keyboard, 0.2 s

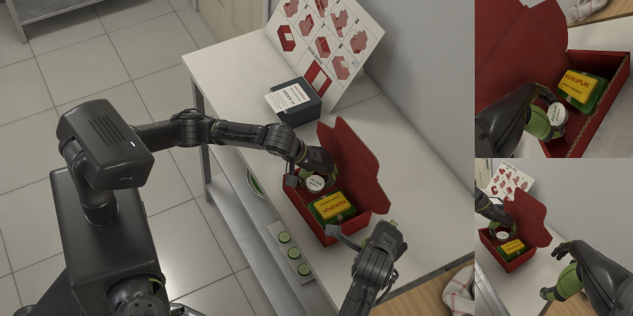R 267 1201 660, -9 95 28, 65 -16 74, 70, tips 15 5 124, 24 89 126, 6 89 125, -10 41 66, -21 39 60. L 182 1343 929, 0 100 9, -100 1 -7, 41, tips 15 -14 125, 24 -71 125, 6 -71 125, -10 -43 56, -22 -41 51. Base. Camera 2244, -2 80 60, 100 2 0

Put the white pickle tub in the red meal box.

R> x1 L> f19 x15
